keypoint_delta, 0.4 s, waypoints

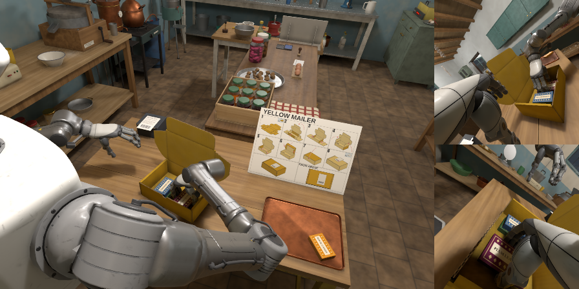R -88 863 713, 0 100 0, -86 0 51, 68, tips 12 8 134, 25 92 135, 7 92 135, -11 92 132. L -327 712 824, 41 91 10, -88 42 -22, 95, tips 10 4 134, 25 -107 135, 6 -107 135, -11 -107 131. Base. Camera 885, 3 63 78, 100 -5 0

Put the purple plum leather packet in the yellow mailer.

R503415497507500496492500504t499496500i500505500m500505500r500505500 L500500500496502500504498502t500500500i500500501m500500500r500500500 B500500500
